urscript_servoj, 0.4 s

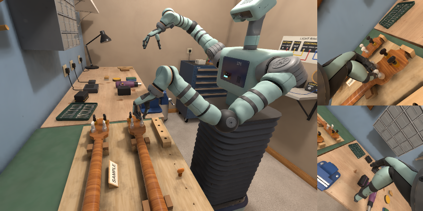R joints 149 93 -123 112 -103 77 -159, 464 -314 358, 0 0 -100, 100 0 0, 81, tips 13 -10 103, 18 89 104, 3 90 105. L joints 53 12 -14 87 48 -115 66, 604 112 111, 0 0 -100, -100 -1 0, 4, tips 13 -28 104, 20 -45 105, 6 -45 105. Torso joints 279. Base. Camera 697 663 423, -26 -87 -42, -96 27 6
servoj([2.6060, 1.6289, -2.1486, 1.9476, -1.8016, 1.3453, -2.7812]) # right
rq_move(0) # right
set_thumb([0.013, -0.010, 0.103]) # right
set_index([0.018, 0.089, 0.104]) # right
set_middle([0.003, 0.090, 0.105]) # right
servoj([0.9256, 0.2140, -0.2475, 1.5136, 0.8383, -2.0142, 1.1576]) # left
rq_move(242) # left
set_thumb([0.013, -0.028, 0.104]) # left
set_index([0.020, -0.045, 0.105]) # left
set_middle([0.006, -0.045, 0.105]) # left
set_torso([0.279])
set_base([0.000, 0.000, 0.0000])

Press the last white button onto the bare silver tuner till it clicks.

servoj([0.9204, 0.2210, -0.2497, 1.5154, 0.8479, -2.0001, 1.1336]) # left
rq_move(255) # left
set_thumb([0.014, -0.039, 0.101]) # left
set_index([0.019, -0.040, 0.103]) # left
set_middle([0.005, -0.040, 0.102]) # left
